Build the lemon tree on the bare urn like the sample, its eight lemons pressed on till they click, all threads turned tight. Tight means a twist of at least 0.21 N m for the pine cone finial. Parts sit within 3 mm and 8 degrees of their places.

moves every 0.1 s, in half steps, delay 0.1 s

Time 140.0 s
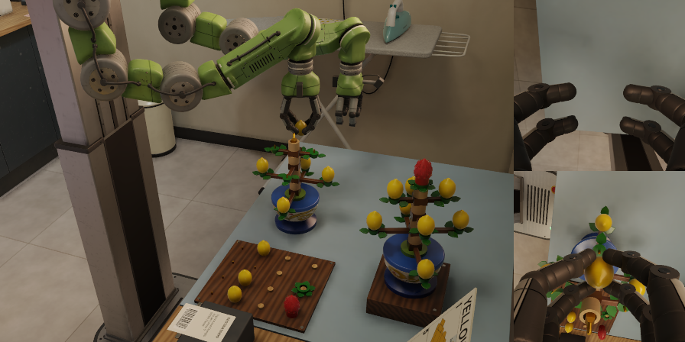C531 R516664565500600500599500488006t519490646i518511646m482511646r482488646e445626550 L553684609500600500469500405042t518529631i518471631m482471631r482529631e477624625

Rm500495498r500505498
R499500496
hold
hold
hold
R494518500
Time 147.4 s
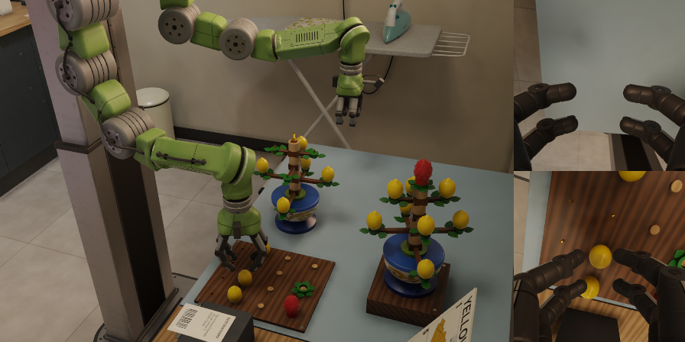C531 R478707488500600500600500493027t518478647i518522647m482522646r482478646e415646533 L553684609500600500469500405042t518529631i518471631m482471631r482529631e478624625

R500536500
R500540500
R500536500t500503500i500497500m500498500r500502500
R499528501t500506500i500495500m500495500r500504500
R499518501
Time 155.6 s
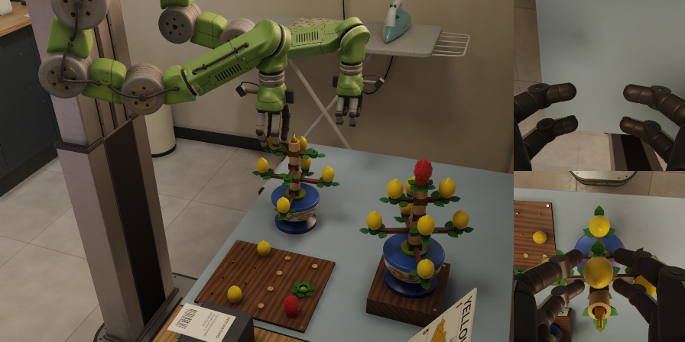C531 R499665553500600500532500595031t518476646i518523646m482523647r482475646e425624544 L554684609500600500469500405042t518529631i518471631m482471631r482529631e478624625

R497444494t500501500i500499500m500499500r500502500
R491438473500492500500t500502500i500496499m500496499r500504499
R484452452500484500500t500505499i500491498m500490498r500509498e496472490
R481488437500478500500t500500501i500499500m500499500r500501500e490500484
R481526432500476500500t500503499i500496499m500496499r500504499e486522486 Le503500500
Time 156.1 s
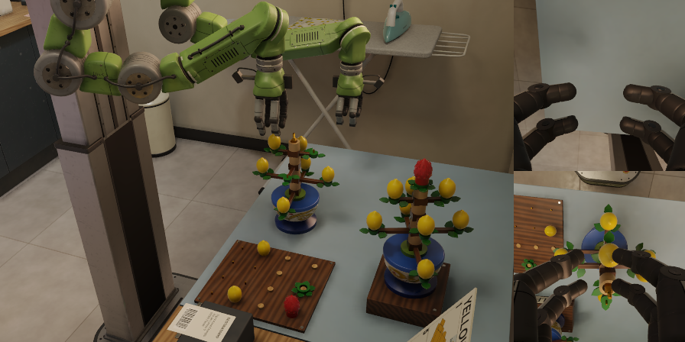C531 R498654547500600500526500597025t519478646i518519646m482519646r482480646e425617543 L554684609500600500469500405042t518529631i518471631m482471631r482529631e478624625

R483552439499472501500t500499501i500504501m500505501r500496501
R487564449499468501500r500497501
R487576454500466500500
R487586457499468499500
R487588457499470499500e482534495
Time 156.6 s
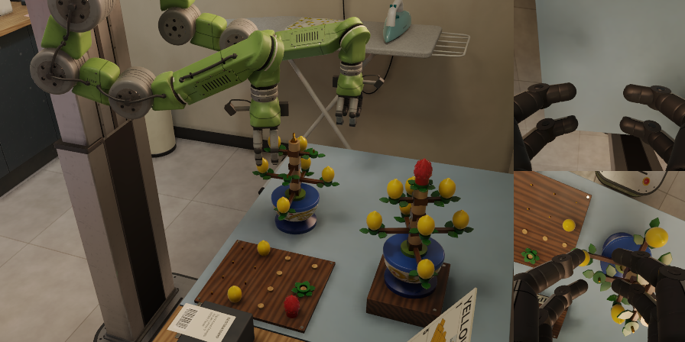C531 R494668532499600501498499600027t519478647i518521646m482521646r482479646e420626539 L554684609500600500469500405042t518529631i518471631m482471631r482529631e478624625

R487586457499470499500
R488586459499468499500
R488588459499468499500
R488584459499470499500
R489580463499472499500
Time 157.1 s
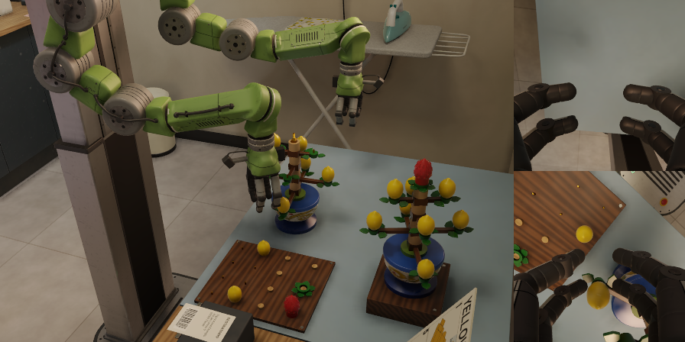C531 R491692520499600500469500595027t519478647i518521646m482522646r482478646e416635538 L553684609500600500469500405042t518529631i518471631m482471631r482529631e478624625

R492564474499482499500
R493546487499492499500
R496524496
hold
hold
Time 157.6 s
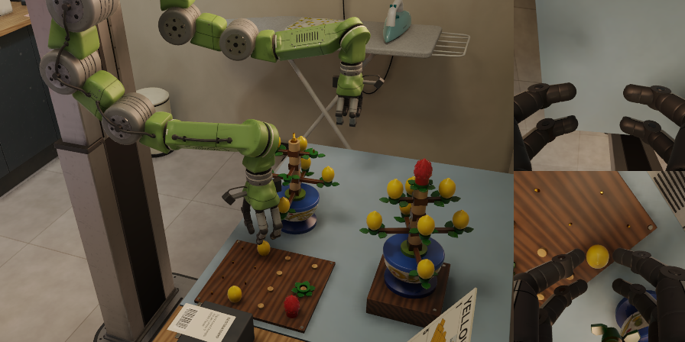C531 R489707514500600500456500590027t519478647i518521646m482522646r482478646e416639537 L554684609500600500469500405042t518529631i518471631m482471631r482529631e478624625

hold
R499516499501498499500
R497534497
R497540497
R499536499t500503500i500498500m500498500r500502500
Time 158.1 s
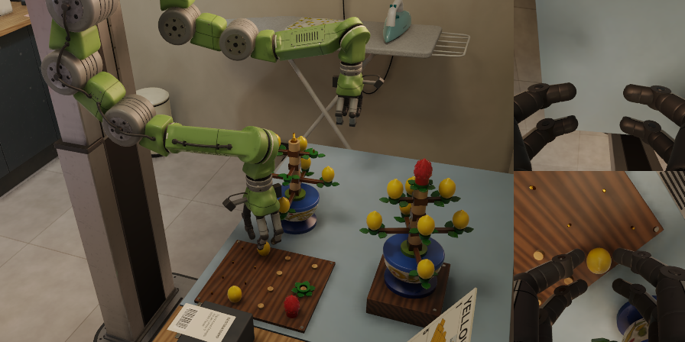C531 R489712514500600500455500589027t519478647i518521646m482522646r482478646e416640537 L554684609500600500469500405042t518529631i518471631m482471631r482529631e478624625

R500526500500500500500t500505500i500496500m500496500r500504500
R499518501t500505500i500496500m500496500r500504500
Rt500505500i500496500m500496500r500504500
R497502500t500505500i500496500m500496500r500504500
Rt500505500i500496500m500496500r500504500
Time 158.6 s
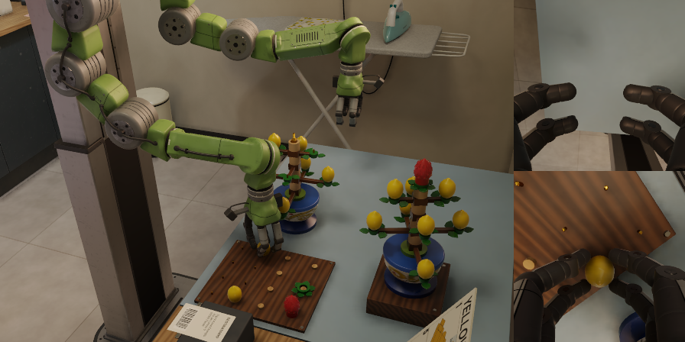C531 R490718514500600500455500589016t519485647i518517646m482517646r482483646e417642537 L554684609500600500469500405042t518529631i518471631m482471631r482529631e478624625

Rt500505500i500496500m500495500r500504500
Rt500501500i500496500m500498500r500504500
Ri500495500m500501500r500505500
Rt500504498i500496498m500496498r500503498
Rt500509496i500493496m500490496r500507496
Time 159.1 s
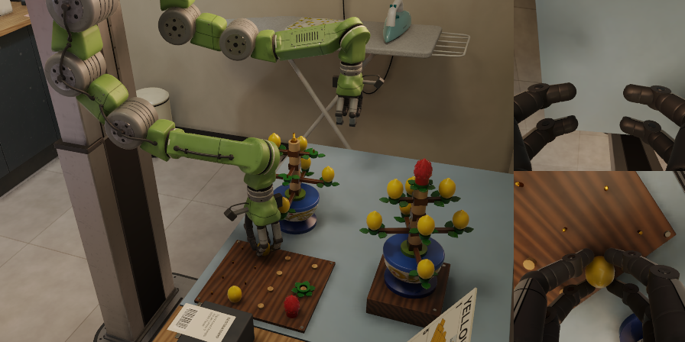C531 R490718514500600500455500589009t519488647i518513647m482515647r482488647e417642537 L554684609500600500469500405042t518529631i518471631m482471631r482529631e478624625

Rt500507497i500495497m500492497r500505497
Rt500505498
Rm500494498
hold
R499496501
R499486501
R496472501
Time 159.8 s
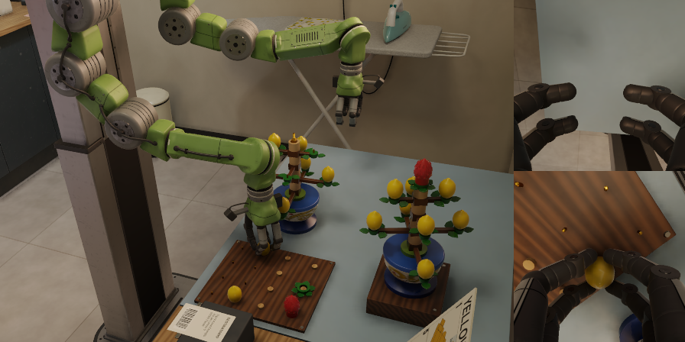C531 R490718514500600500455500589005t519491646i518512645m482513646r482489645e417642537 L554684609500600500469500405042t518529631i518471631m482471631r482529631e478624625

R493454507500496500500
R488440520500490500500
R477432539500480500500
R468428556500470500500t499505498i500494498m500492497r500506498
R472422560501464501500i500493497m500491497r500507497
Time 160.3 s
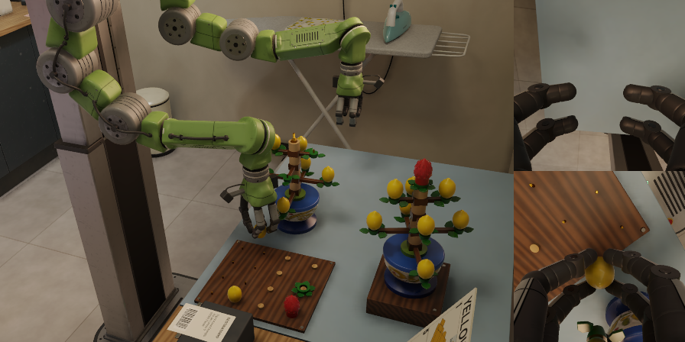C531 R487705518500600500448500585005t519491646i518512645m482513646r482489645e412639539 L554684609500600500469500405042t518529631i518471631m482471631r482529631e478624625

R483420558501462501500t499506498i500492497
R503422544501464501500
R525422532501464501500
R546422519501462501500
R559422510500464500500t500504498i500494498m500493497r500506498
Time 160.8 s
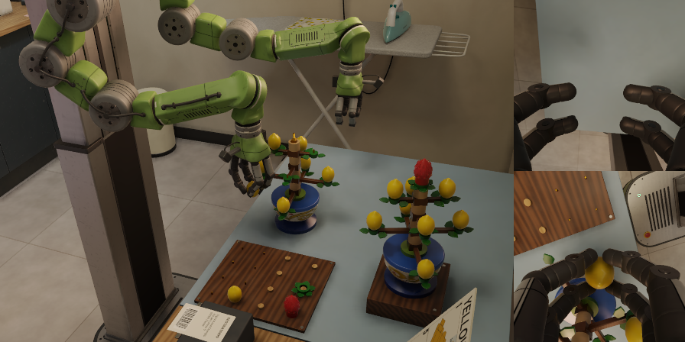C531 R486684531500600500423500563004t519491646i518511645m482513646r482489645e410631540 L553684609500600500469500405042t518529631i518471631m482471631r482529631e478624625

R566422503500466500500t500503499i500496499m500494498r500504499
R565426501500466500500
R554448501500472500500e565470496 Le501498499
R540474501500480500500e547486497
R520490500e526494498
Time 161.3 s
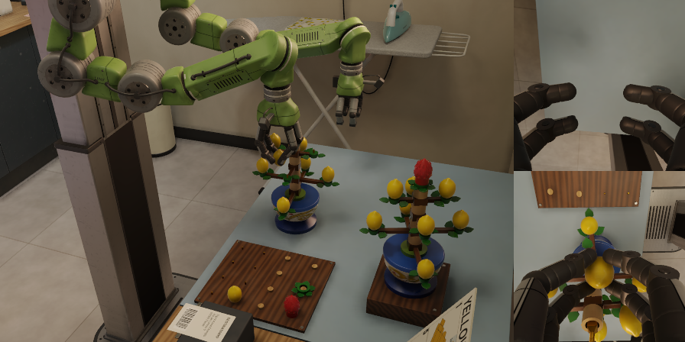C531 R503665532500600500407499536005t519491646i518511646m482513646r482488646e428620539 L554684609500600500469500405042t518529631i518471631m482471631r482529631e478624625

R504496499501496499500e507498499
Re501502499
R496498499499500499500
hold
hold
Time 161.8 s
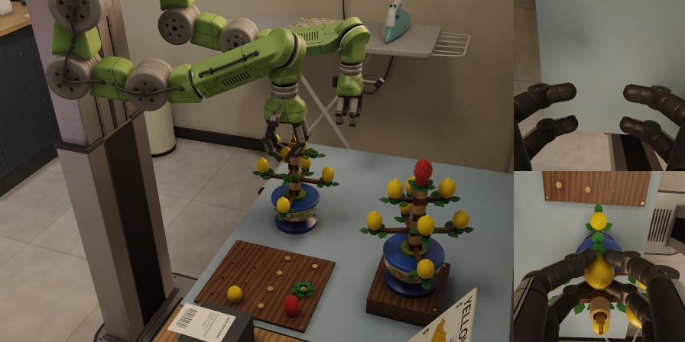C531 R505664532500600500405500531005t519491646i518511646m482513646r482488646e431619539 L553684609500600500469500405042t518529631i518471631m482471631r482529631e478624625

R500520500
R500538500
R499536499
R499526499
R497522500
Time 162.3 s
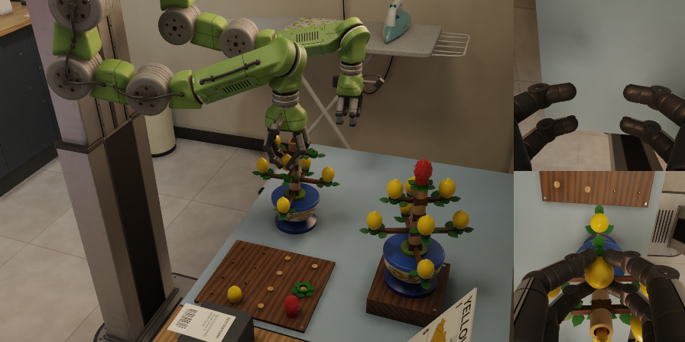C531 R506670532500600500405500532005t519491646i518511646m482513646r482488646e431623539 L554684609500600500469500405042t518529631i518471631m482471631r482529631e478624625

R497520500
R497516500
R497512500
R497514500
R497514500
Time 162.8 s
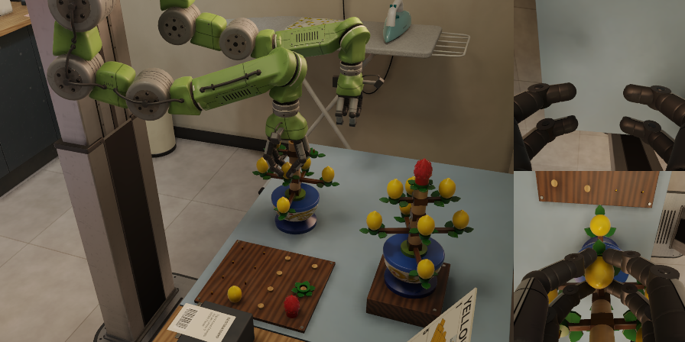C531 R506675532500600500405500532005t519491646i518511646m482513646r482488646e430626539 L554684609500600500469500405042t518529631i518471631m482471631r482529631e478624625

R497516500
R497518500t499505498i500494498m500493498r500506498
Rt499505498i500493498m500492498r500507498
Rt499505498i500492497r500507498
R499500501m500493498
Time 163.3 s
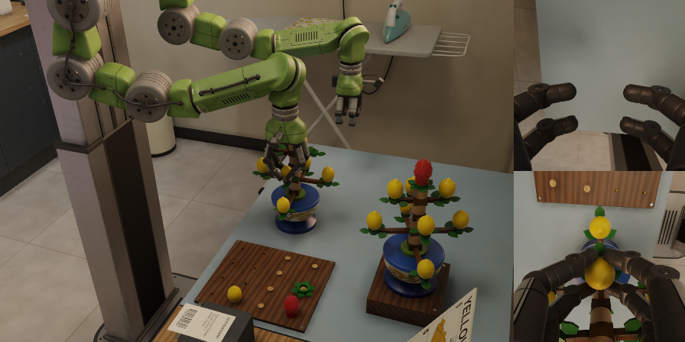C531 R506677532500600500405500532004t519492646i518512646m482511645r482490645e430627539 L553684609500600500469500405042t518529631i518471631m482471631r482529631e478624625

R499488501
R499480501
R497478500
R496482501t499503499i500496499m500495498r500503499
hold
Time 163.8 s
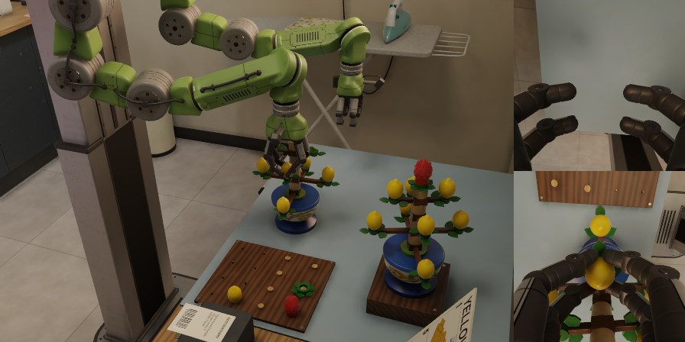C531 R506674532500600500405500532003t519492646i518511645m482512646r482490646e430625539 L554684609500600500469500405042t518529631i518471631m482471631r482529631e478624625

hold
Rr500504498
hold
R499500499
R497506500
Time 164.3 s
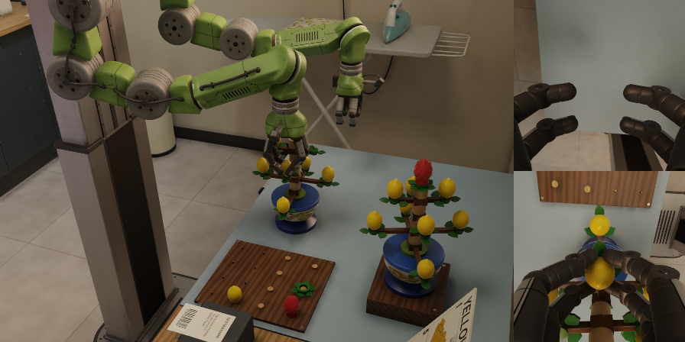C531 R506673532500600500405500532004t519491646i518512646m482512646r482489646e430625539 L554684609500600500469500405042t518529631i518471631m482471631r482529631e478624625

R496510499
R496510499
R496508499t499502499i500496499m500496498r500503499
Rt499496500i500502500m500502500r500497500
Rt499488500i500509500m500509500r500490500
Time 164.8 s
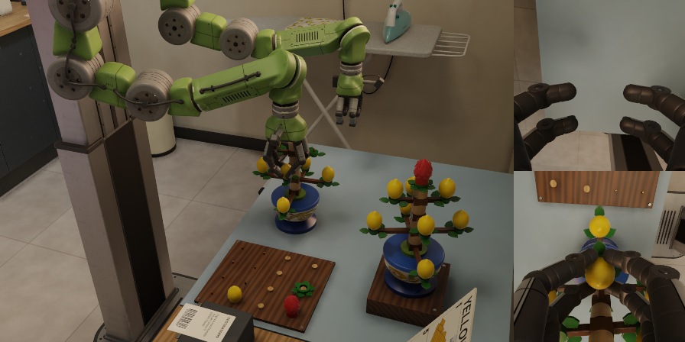C531 R506676532500600500405500532004t519491646i518512646m482512646r482489646e430626539 L554684609500600500469500405042t518529631i518471631m482471631r482529631e478624625

Rt499486501i500511501m500511501r500488501
Rt499487501i500510501m500510501r500488501
Rt500494500r500494500
Rt500499500i500502500m500502500r500498500
hold
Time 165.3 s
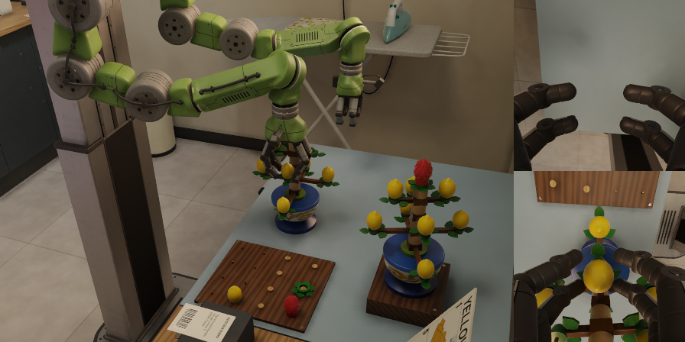C531 R506676532500600500405500532032t518475647i518523647m482523647r482476646e430626539 L554684609500600500469500405042t518529631i518471631m482471631r482529631e478624625

hold
hold
R497468500
R496440496t500502500i500499500m500499500r500502500
R484446474500498500500t500504499i500495499m500494499r500505499
R468470450500494500500t500501500i500499500m500499500r500501500
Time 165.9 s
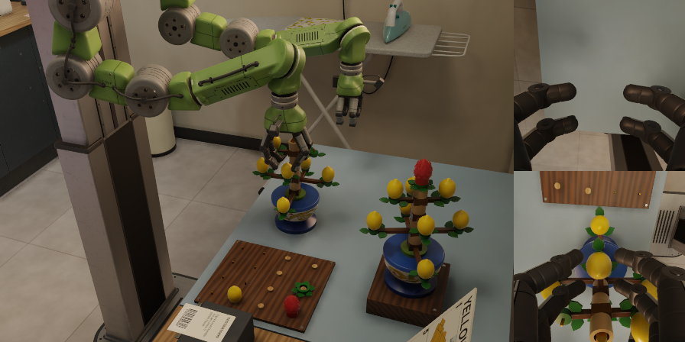C531 R505668531500600500405500531029t518477647i518523647m482523647r482477646e430623539 L554684609500600500469500405042t518529631i518471631m482471631r482529631e478624625

R459504431500492500500
R455534424500492500500
R453552423501490501500
R456556426500488500500
R456558428499490501500
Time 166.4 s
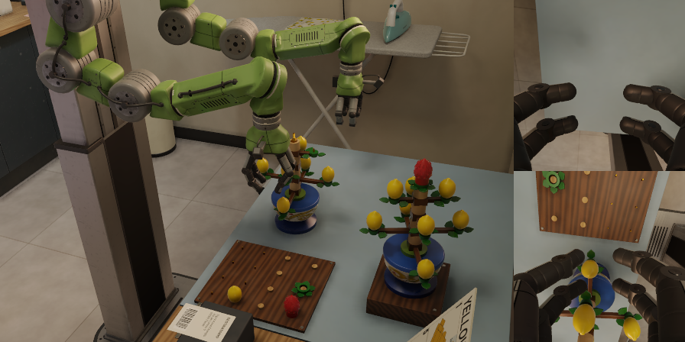C531 R494674512500600501403500523028t518478647i518522646m482522647r482478646e423624535 L553684609500600500469500405042t518529631i518471631m482471631r482529631e478624625

R456558428499490501500
R456558428499490499500
R456558428499490499500
R456558428497490500500
R458558427497490500500
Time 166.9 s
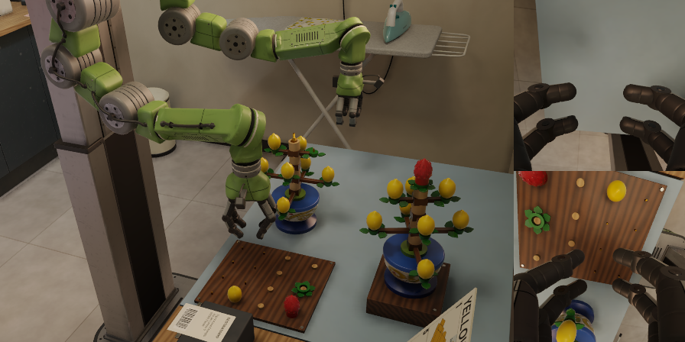C531 R483690492500600501401500514028t518478647i518522646m482522647r482478646e417630533 L554684609500600500469500405042t518529631i518471631m482471631r482529631e478624625

R459558429499490499500
R460556436499492499500
R471548453497494500500
R482540473e506504489
R492522489
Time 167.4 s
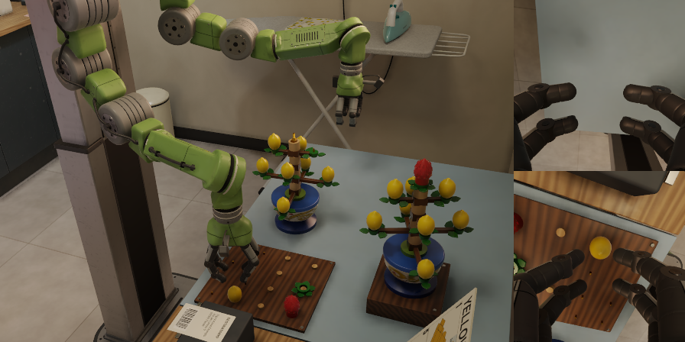C531 R473705476500600501400500506028t518478647i518522646m482522647r482478646e417635528 L554684609500600500469500405042t518529631i518471631m482471631r482529631e478624625

hold
hold
hold
hold
hold
R500516500
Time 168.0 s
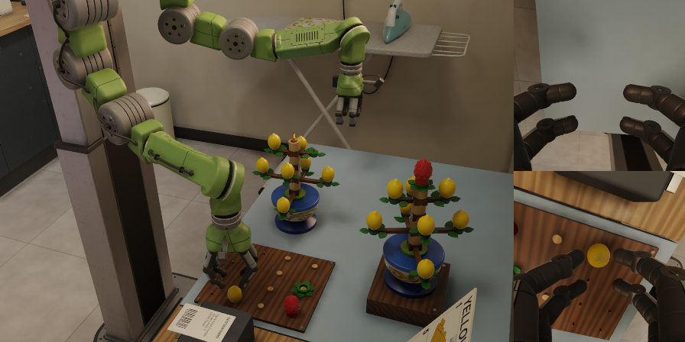C531 R473707475500600500400500506028t518478647i518522647m482522647r482478646e417635528 L553684609500600500469500405042t518529631i518471631m482471631r482529631e478624625

R500534500500498500500
R500540500
R500534500t500503500i500497500m500497500r500502500
R499526501t500505500i500495500m500495500r500504500
R497518503t500505500m500495500
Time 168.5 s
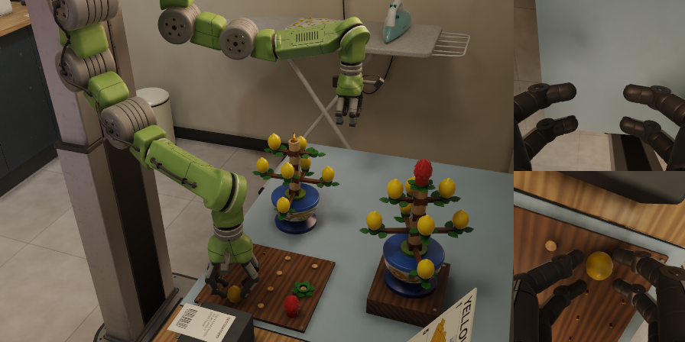C531 R473715475500600500400500505027t518478647i518521647m482521647r482478646e418637527 L554684609500600500469500405042t518529631i518471631m482471631r482529631e478624625

R497508500t500505500i500495500m500495500r500504500
Rt500505500i500495500m500495500r500504500
Rt500505500i500495500m500495500r500504500
Rt500505500i500495500m500495500r500504500
Rt500501500i500496500m500499500r500504500
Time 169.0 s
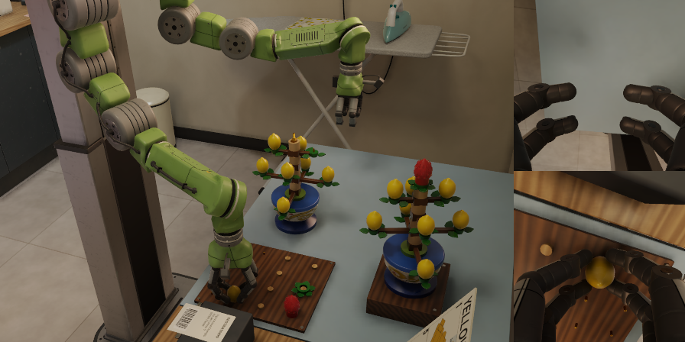C531 R473718475500600500400500505011t518487647i518514647m482514647r482484646e418637526 L553684609500600500469500405042t518529631i518471631m482471631r482529631e478624625

Ri500499500r500504501
Rt500502499i500498499m500498499r500501500
R499500501t500507498i500493497m500492497r500504498
Rt500509496i500489495m500487495r500509495
Ri500489496
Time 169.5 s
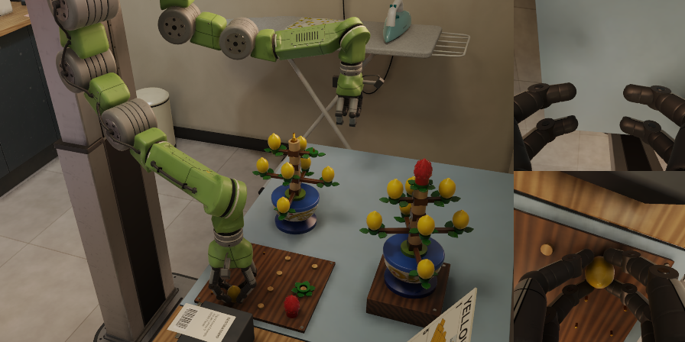C531 R473718475500600500400500506008t518488647i518512647m482512647r482487647e418637526 L554684609500600500469500405042t518529631i518471631m482471631r482529631e478624625

Rm500490496
Rt500504499i500494498m500493497r500505498
R499496501
R499484501
R500470503
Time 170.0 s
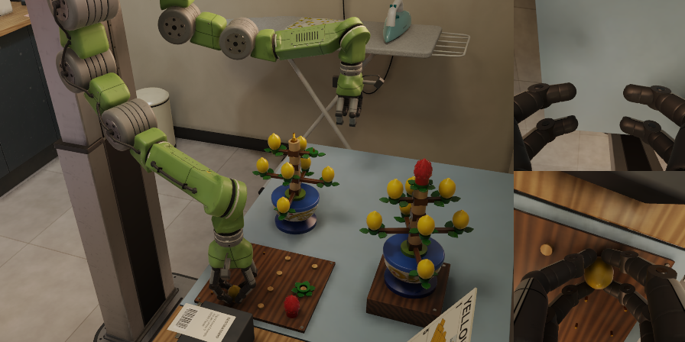C531 R473718475500600500400500506003t519490646i518510646m482511646r482487646e418637526 L554684609500600500469500405042t518529631i518471631m482471631r482529631e478624625

R508454509500494500500
R521444522500488500500
R542438538500478500500
R557438553501468501500t499505498i500493497m500492497r500508498
R565438559501464501500t499506497i500492496m500491496r500509497
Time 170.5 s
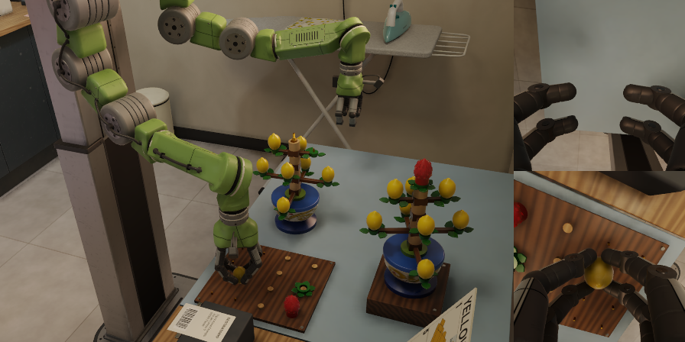C531 R478705479500600500400500496003t519490646i518510646m482510646r482487646e418634528 L553684609500600500469500405042t518529631i518471631m482471631r482529631e478624625

R567440561500464500500i500491496
R567440561501464499500
R565438562503464500500t500505498i500493497m500492497r500507497
R562438565503464500500i500492497m500491497r500508497
R557438568501464499500
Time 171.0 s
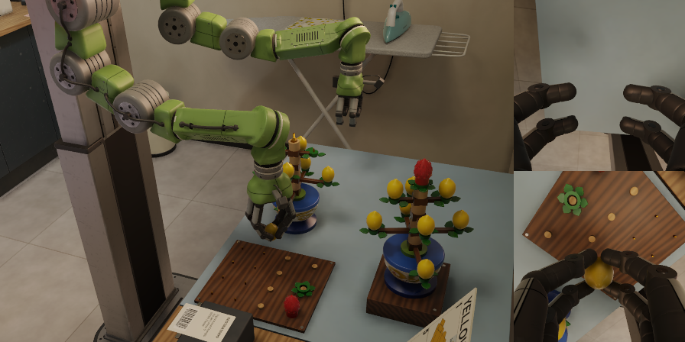C531 R497689496499600500407499463003t519491646i518510646m482510646r482487646e427627529 L554684609500600500469500405042t518529631i518471631m482471631r482529631e478624625

R550438572500464500500i500493497m500492497r500507497
R545438576500464500500t499503499i500495498m500494498r500506498
R541438580501464499500
R535438583501464499500t499504498i500494498m500493497
R532438583501464499500i500495498m500494497
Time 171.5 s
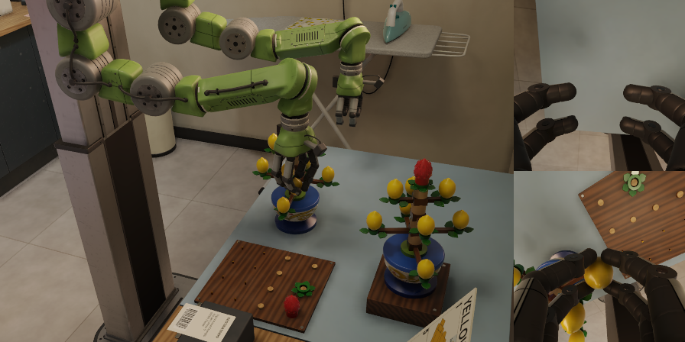C531 R511672516500600499425499434003t519490646i518510646m482511646r482487646e436619533 L554684609500600500469500405042t518529631i518471631m482471631r482529631e478624625

R532438583501464501500
R531440584501464501500
R530444580501466499500
R523464564501472499500
R516486546500480500500
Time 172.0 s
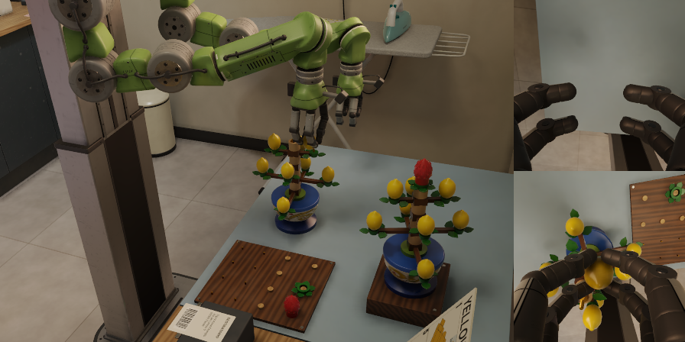C531 R520656538500600499452499413003t519491646i518510646m482511646r482487646e445609540 L554684609500600500469500405042t518529631i518471631m482471631r482529631e478624625

R507496524500490500500
hold
hold
R496500496501500499500
hold
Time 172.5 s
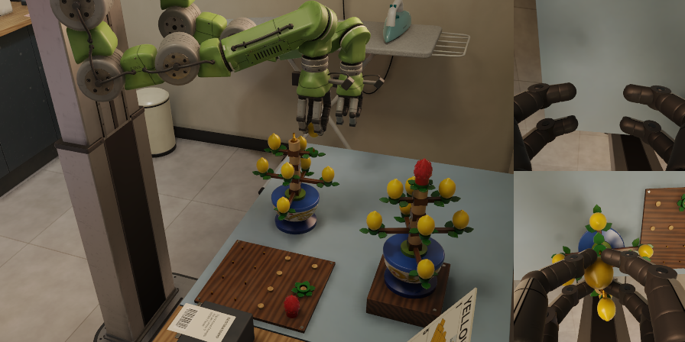C531 R523655545499600499460499408003t519491646i518510646m482511646r482487646e447607543 L554684609500600500469500405042t518529631i518471631m482471631r482529631e478624625

R497502500
R496518499
R496532496
R497532497e500514497
R497526497e500508497
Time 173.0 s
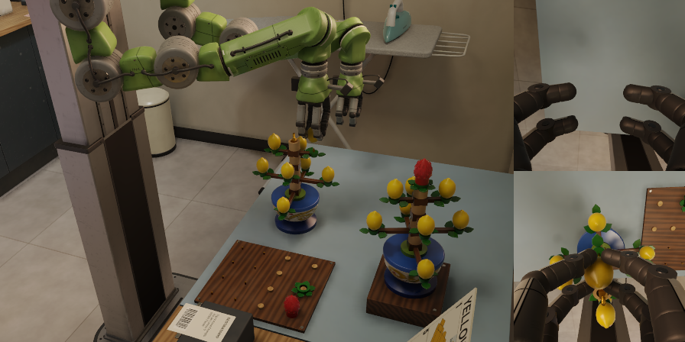C531 R523659544500600500460499408003t519491646i518510646m482511646r482487646e447609542 L554684609500600500469500405042t518529631i518471631m482471631r482529631e478624625

R496522499
R496518499
R497518500
R497518500
R497518500
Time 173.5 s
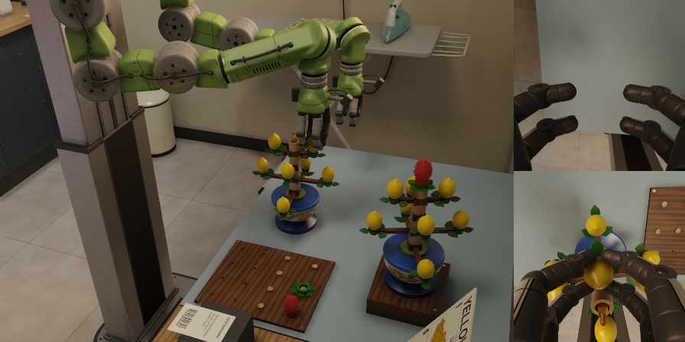C531 R523665544500600500460500408003t519491646i518510646m482511646r482487646e446612542 L554684609500600500469500405042t518529631i518471631m482471631r482529631e478624625

R496520499
R496516499i500493497m500492497r500507497
Rt500505498i500492497m500491497r500508497
R496504499t500506498
R494492500i500492497
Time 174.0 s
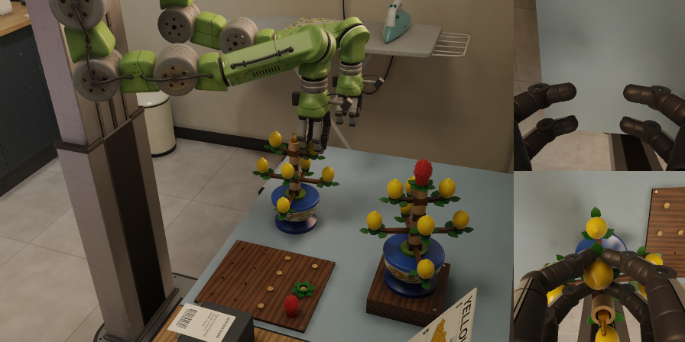C531 R523667544500600500460500408003t519490646i518509645m482510645r482488645e446613542 L553684609500600500469500405042t518529631i518471631m482471631r482529631e478624625

R494484500t499506498
R496480499
R497482500t499503498i500495498m500494498r500506498
Rt499503499
hold
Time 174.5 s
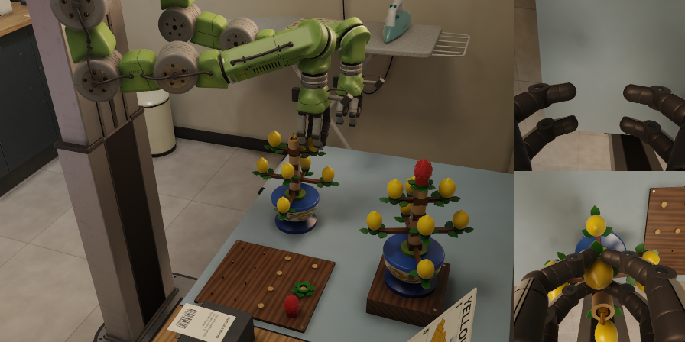C531 R523664544500600500460500408003t519491646i518509646m482510646r482487646e446611542 L554684609500600500469500405042t518529631i518471631m482471631r482529631e478624625

hold
hold
hold
R496498499t499504498i500494498
Rr500507498
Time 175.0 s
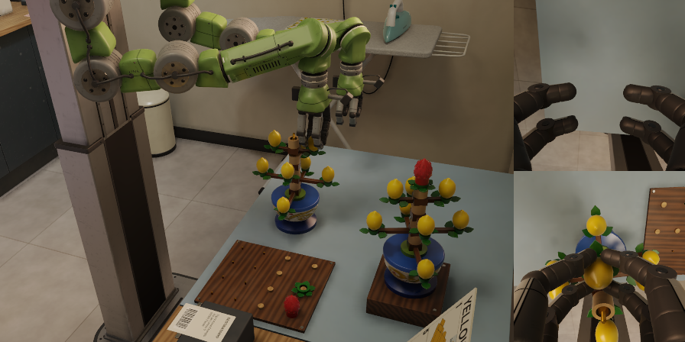C531 R523664544500600500460500408003t519490646i518509646m482510646r482487646e446611542 L554684609500600500469500405042t518529631i518471631m482471631r482529631e478624625

R496498499t500505498m500493497
Rr500507497
Ri500493497
Rm500492497r500508497
hold
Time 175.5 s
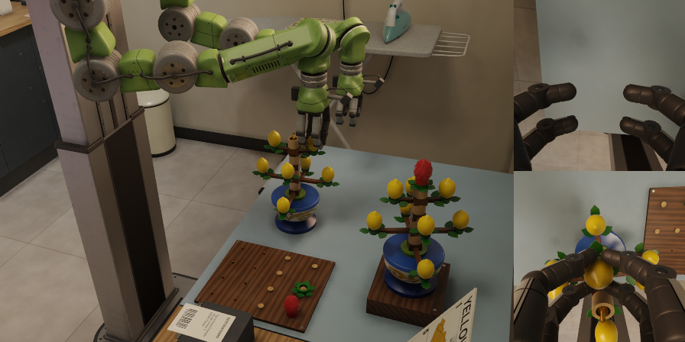C531 R523663544500600500460500408002t519491646i518510646m482510646r482487646e446611542 L554684609500600500469500405042t518529631i518471631m482471631r482529631e478624625

R497500500
R497506500
R497510500
R497510500
R497506500t499503499i500495498m500494498r500506498
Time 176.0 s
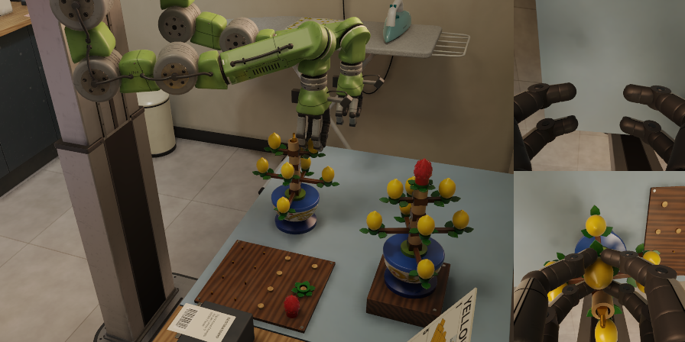C531 R523665544500600500460500408002t519491646i518509646m482510646r482487646e446612542 L554684609500600500469500405042t518529631i518471631m482471631r482529631e478624625

Rt499496500i500502499m500502499r500499499
Rt499489500i500511500m500511500r500492500
Rt499487501i500514501m500513501r500490501
Rt499488501m500512502r500490501
R497500500t500492501m500506501
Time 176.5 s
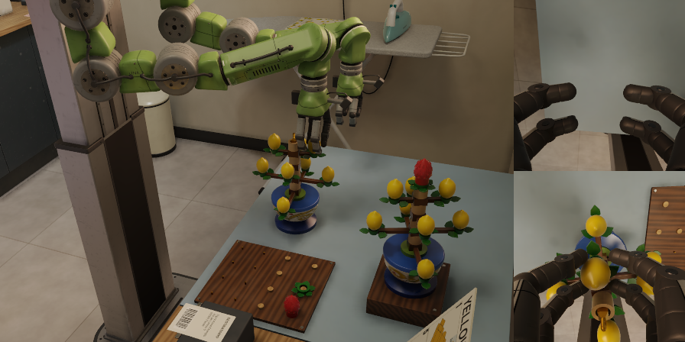C531 R523666544500600500460500408025t518479647i518520646m482520646r482479647e446613542 L554684609500600500469500405042t518529631i518471631m482471631r482529631e478624625

Rt500498500r500498500
Rt500501500
hold
Rr500501500
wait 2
R497494503t500503499i500497499m500496499r500504499
R499490504t500506498i500492498m500491497r500509497
R497492503t500505500i500496500m500495500r500505500
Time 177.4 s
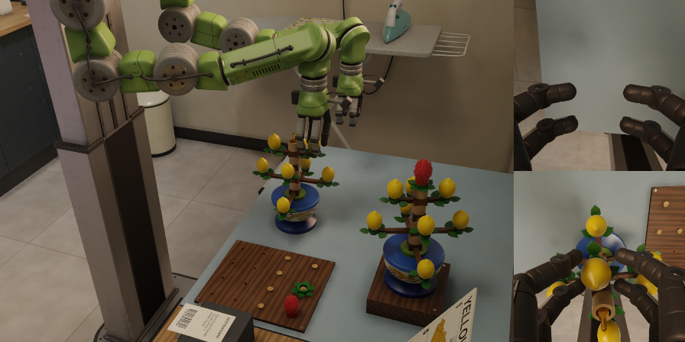C531 R523666544500600500460500408030t518477647i518523646m482523647r482477647e446613543 L554684609500600500469500405042t518529631i518471631m482471631r482529631e478624625

Rt500503501i500497501m500497501r500503501
Rt500503501i500498501m500498501r500502501
Rt500504500i500496500m500496500r500504500
Rt500505500i500495500m500495500r500505500
Rt500505500i500496500m500495500r500504500
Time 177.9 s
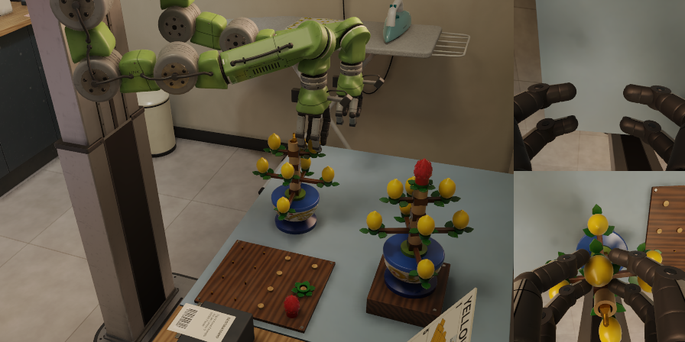C531 R523665545500600500460500408017t518484647i518517646m482516646r482484646e446612543 L554684609500600500469500405042t518529631i518471631m482471631r482529631e478624625

Rt500505500i500496500m500495500r500504500
Rt500502499i500498499m500498499r500502499
Rt500504497i500492497m500494497r500506497
hold
Rt500506498m500494498r500505498
